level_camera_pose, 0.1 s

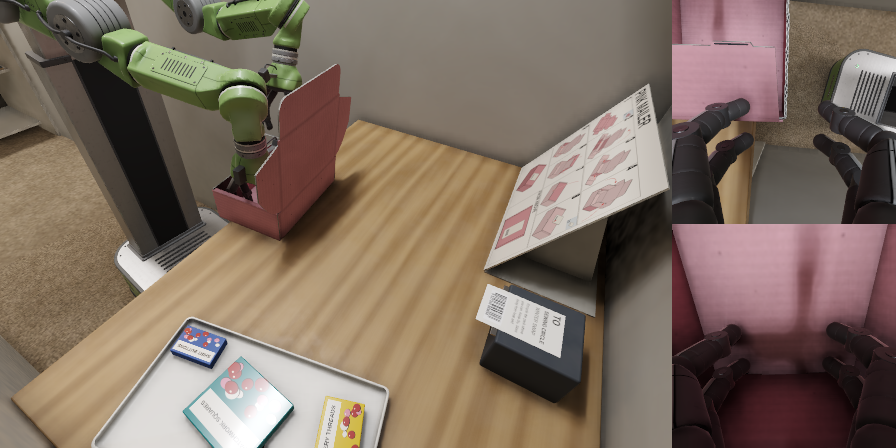R -152 500 579, 0 100 0, 89 0 -46, 77, tips 19 -46 147, 18 47 147, -18 46 147, -18 -43 147. L -134 417 797, -14 95 -29, -89 1 45, 61, tips 18 38 146, 18 -39 147, -18 -38 147, -18 38 147. Base. Camera 1318, 2 68 73, 100 -3 0
R462625395500600500589500454077t500500500i500500500m500500500r500500500 L467604449486595471411501545061t500500500i500500500m500500500r500500500 B500500500

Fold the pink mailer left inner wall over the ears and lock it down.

R461627395500600500589500454080i500502500m500500501r500488500 L466609449484593467411500545060i500501500
